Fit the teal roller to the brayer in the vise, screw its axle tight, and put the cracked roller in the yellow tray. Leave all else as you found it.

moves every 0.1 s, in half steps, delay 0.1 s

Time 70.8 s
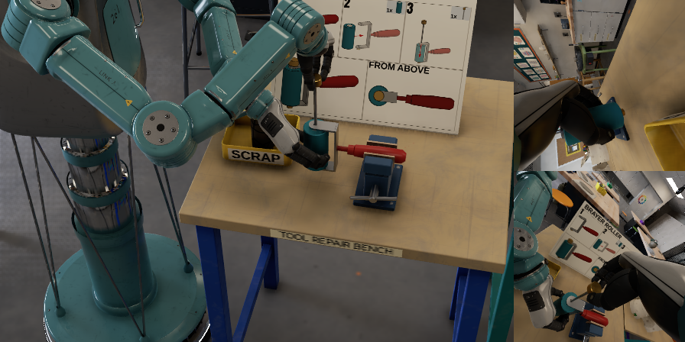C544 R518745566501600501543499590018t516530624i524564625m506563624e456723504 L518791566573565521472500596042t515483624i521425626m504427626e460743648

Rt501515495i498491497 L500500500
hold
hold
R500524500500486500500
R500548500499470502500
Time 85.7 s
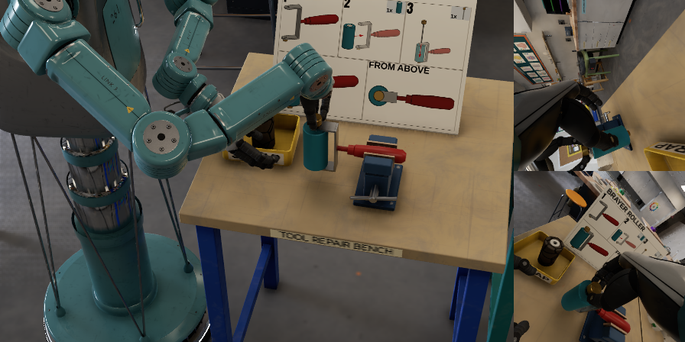C544 R518769566500600499542501591018t515530624i524564626m506562625e453730506 L492781558573565521472500596066t515494624i521413626m504412626e455746644

R500500500503610499500
R500500500503612499500
R502502501501614498500
R502500501500616500500
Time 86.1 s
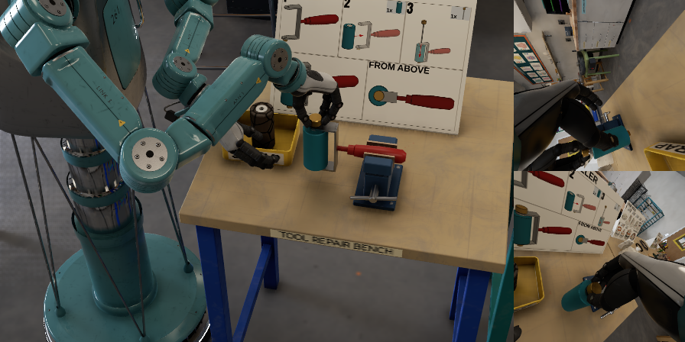C544 R518769566500600500595500532018t515529624i524563626m506561625e447737504 L492781558573565521472500596066t515494624i521413626m504412626e455747644

R502500501500600500500t501511497i499494498m500496498e529524564
R502500501498558499500t500502500i500499500m500499500
R502500501498502499500t501500500i500501500m500501500
R502498501500442500500t501500500i500502500m500502500
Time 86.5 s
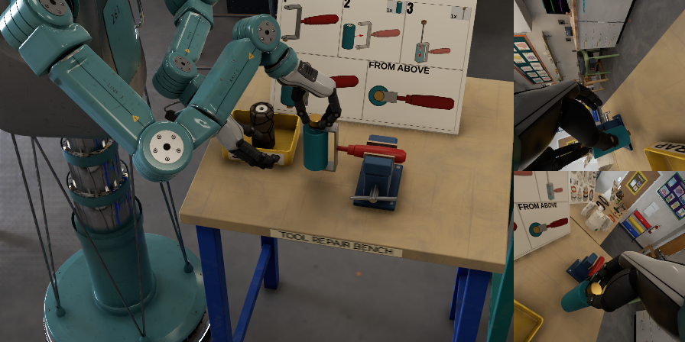C544 R518769566500600500597500478020t514527625i524563626m506562625e451742515 L492781558573565521472500596066t515494624i521413626m504412626e455746643

R500498500500402500500t501499500i500503500m500503500
R500496500500388500500t500499500i500504500m500503500
R501494498500386500500t500494500i500507500m500508500
R501496498501386498500t500496500
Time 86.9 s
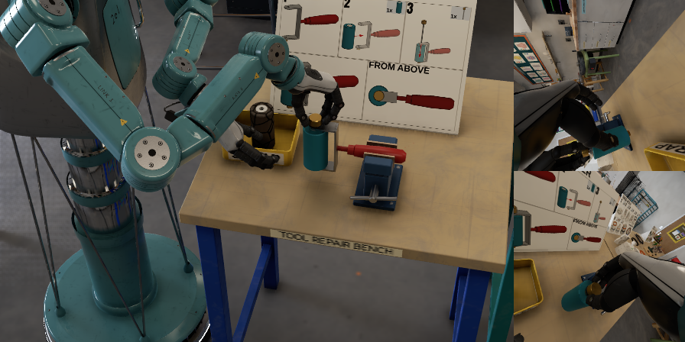C544 R518768566500600499590501544025t515526625i524567626m506565625e447737505 L492781558573565521472500596066t515494624i521413626m504412626e455747644

R503498499503388499500
R502498501502390501500i500501500
R501498503500390500500
R501502503500388500500
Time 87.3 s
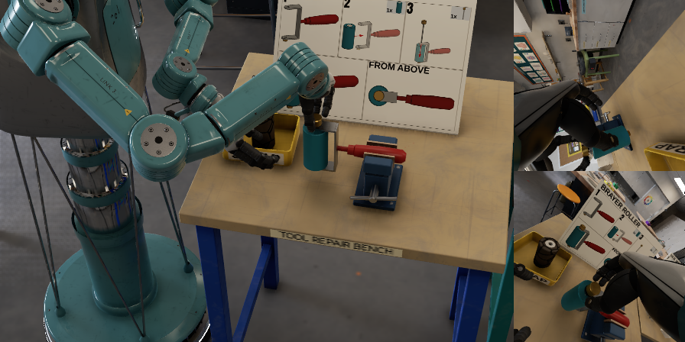C544 R518768566500600499531501595034t515522625i524572626m506571625e452730505 L492781558573565521472500596066t515494624i521413626m504412626e455747644

R502504501500386500500t500505500i500496500m501497500
R500504500500384500500t500506500i500494500m501491500
R499502502500394500500t500506500i500494500m500490500
R499500502498434499500t500505500i500494500m500495500
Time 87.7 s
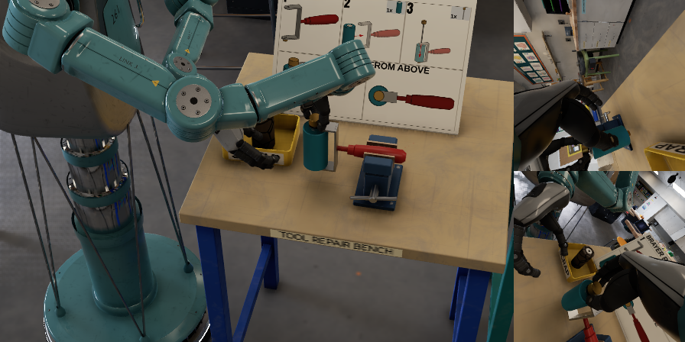C544 R518769566500600501444499583023t515528625i524567626m507565625e469721526 L492781558573565521472500596066t515494624i521413626m504412626e455747643

Rt500505500i500494500m500501500
Rt500504499i500497499m500498499
Rt500510497i499494498m500494498
Rt501513496i499493497m499491497
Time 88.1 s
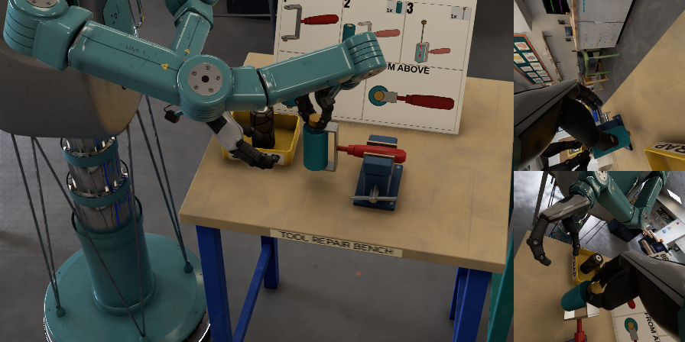C544 R518769566501600500436500577020t515530625i524565626m507564625e470720529 L492781558573565521472500596066t515494624i521413626m504412626e455747643

R501500498499528502500t502514495i498492497
R501500498500574500500t501511497i499494498m500493498
R499500497500604500500m500494498e438542399
R499500497503614499500t501513496i499492498
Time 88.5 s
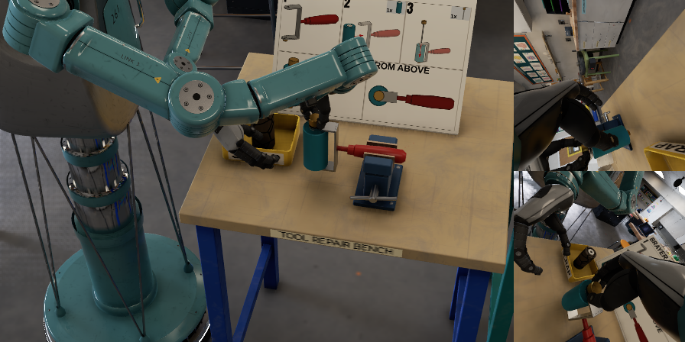C544 R518769566501600499474501597018t515530624i524565625m506563625e463725517 L492781558573565521472500596066t515494624i521413626m504412626e455746644

R501500498503614499500t502514496m500492497
R500500500503614499500t502516494i498491497m500491496
R500500500503610499500t502516495e446528458
R500500500503608499500
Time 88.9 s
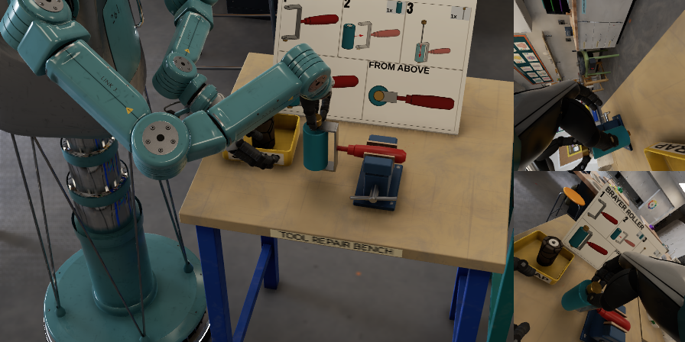C544 R518769566500600499553501585018t515530624i524564625m507562625e450731503 L492781558573565521472500596066t515494624i521413626m504412626e455746644

R500500500503610499500m499492497e474536500
R502500501503614499500
R502500501502616501500
R502500501500616500500
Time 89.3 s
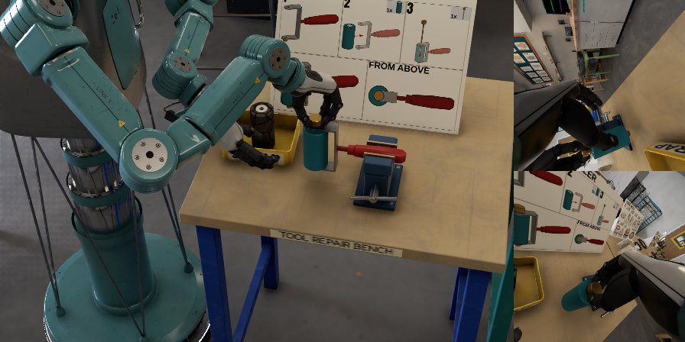C544 R518769566500600500598500520018t515530624i524564625m506562625e447739507 L491781558573565521472500596066t515494624i521413626m504412626e455747644

R502498501500594500500t501510498i499495499m500496499e529518560
R503498502501552498500t500501500i500499500m500499500
R504498500498498499500t501499500i500501500m500501500
R502498501497438501500t501500500i500503500m500502500
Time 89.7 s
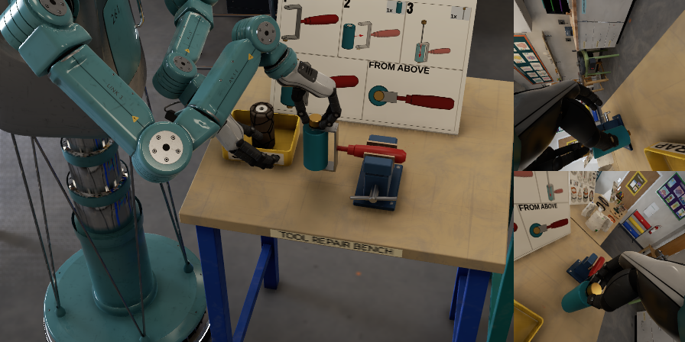C544 R518769566501600501598499481021t514527625i524564625m506562625e450741514 L492781558573565521472500596066t515494624i521413626m504412626e455746643

R500498500499400502500t501500500i500503500m500503500
R499496497500386500500t500499499i500504500m500503499
R501496498500386500500t500496499i500505500m500507500
R503496499500390500500e512454477
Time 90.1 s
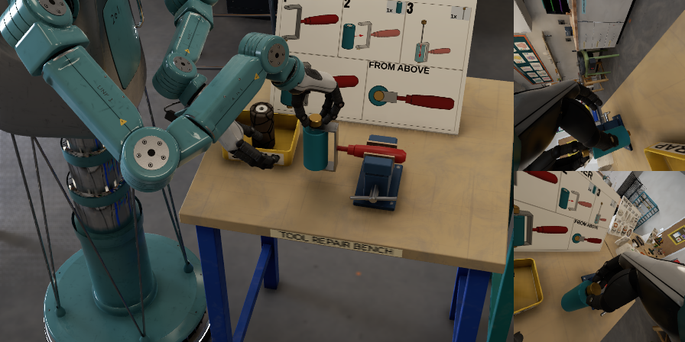C544 R518768566500600499584500554027t515525624i524568625m506566625e447734503 L492781558573565521472500596066t515494624i521413626m504412626e455746644

R503498499502392501500t500497500
R501498498502392501500m501502500
R500500500502390501500i500501500
R502500501500388500500
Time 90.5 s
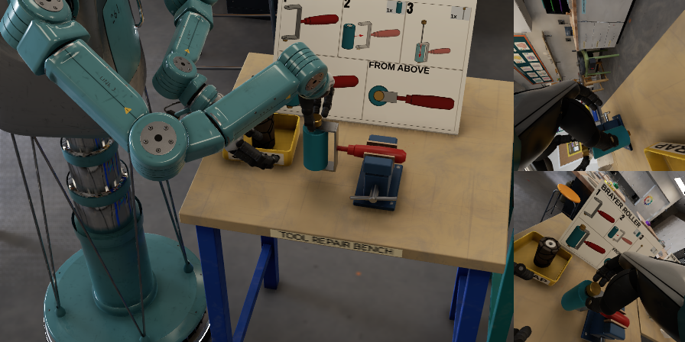C544 R518768565500600499531501595033t515522624i524571625m506571625e452729504 L492781558573565521472500596066t515494624i521413626m504412626e455746644

R501502503500386500500t500503500i500498500m500497500
R501504503500384500500t500509500i500492500m500491500
R499502502500394500500t500501500i500500501m500499500
R499500502497436501500t501507499i500497500m500497499
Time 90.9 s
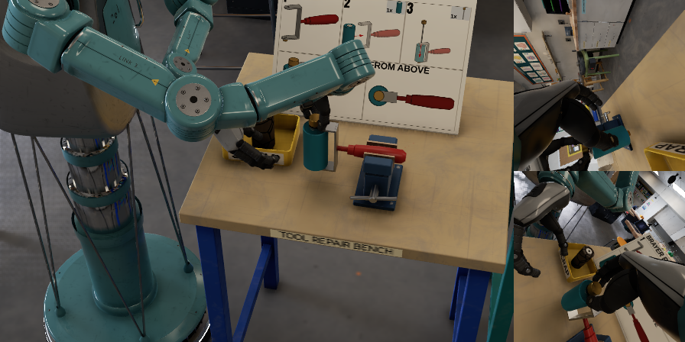C544 R518769566501600502444499583023t515528624i524567625m507566625e468721526 L492781558573565521472500596066t515494624i521413626m504412626e455746643

R498500499497476501500t500502500i500497500m500496500
R499500497i500494500m500496501
R501500498498510499500t500497501i500495500m500496501
R501502498498552499500t501504499i500498499m500499499
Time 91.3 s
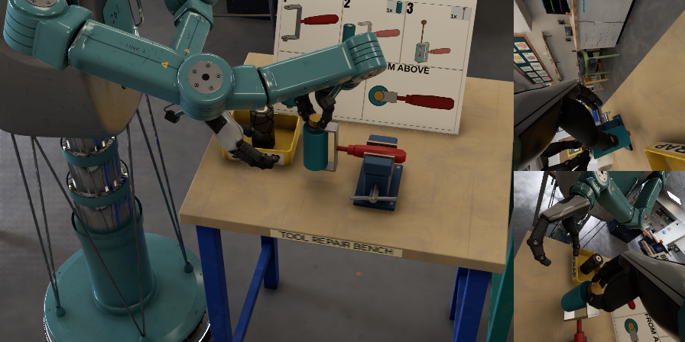C544 R518769566500600501436500577021t515528624i524565626m507564626e470719529 L492781558573565521472500596066t515494624i521413626m504412626e455746643

R501502498500592500500t502511497i499495498m500496497e448538405
R500502496502612501500t502518494i498492497m499493496
R499500497502616501500t502516495
R500498500502614501500t502515496i498490497m500492497
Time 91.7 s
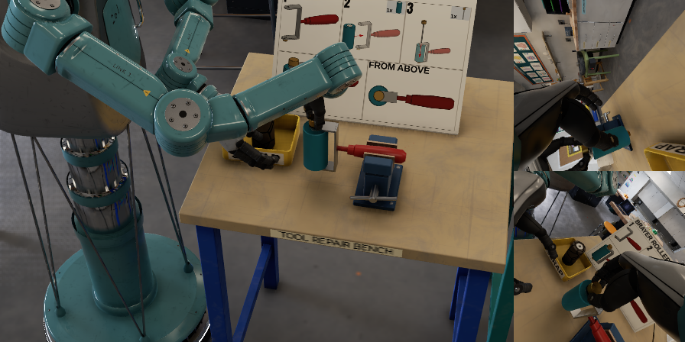C544 R518769566500600499494501600018t515531623i524565625m506563625e461725514 L492781558573565521472500596066t515494624i521413626m504412626e455746644

R500498500503612499500
R500498500503608499500e453522462
R500500500501606498500t502516495
R500500500501608498500
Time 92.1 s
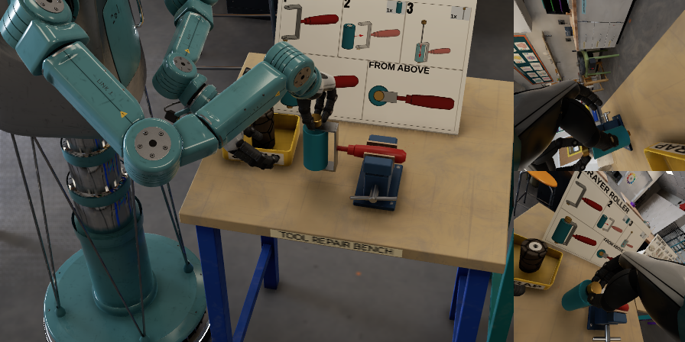C544 R518769565500600499568501574018t515530624i524564625m507563624e450730502 L492781558573565521472500596066t515494624i521413626m504412626e455746644

R502500501503612499500
R502500501503614499500
R502498501501612498500t502514496i499492498m499494498
R503498502498580499500t501506498i500497499m500498499
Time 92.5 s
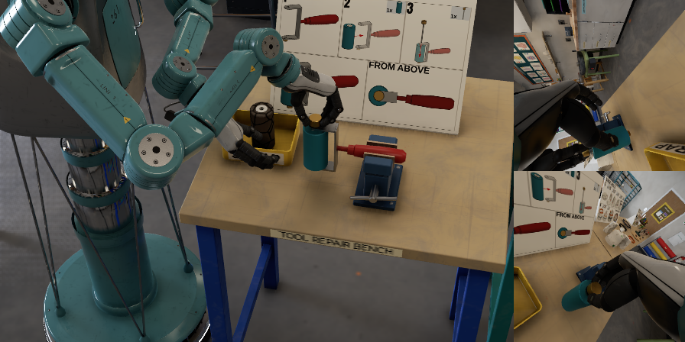C544 R518769566500600501600500502018t514530624i524564625m507562624e449737506 L492781558573565521472500596066t515494624i521413626m504412626e455746643

Rt501500500i500501500m500501500
R503498499500472500500t501500500i500502500m501502500
R502496501500420500500t501500500i500503500m500502500
R500496500499392502500t501500500i500503500m500503500
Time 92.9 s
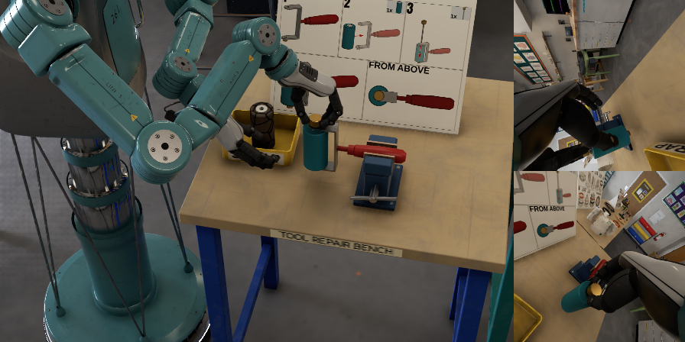C544 R518769566501600500600499503023t514527624i524565625m507564625e449738508 L492781558573565521472500596066t515494624i521413626m504412626e455747644

R501496498499384502500t500497500i500505500m500505500
R501498498500386500500t500495500i500505500m500506500e500454462
R501498498503390499500t501496500
R501498498502392501500
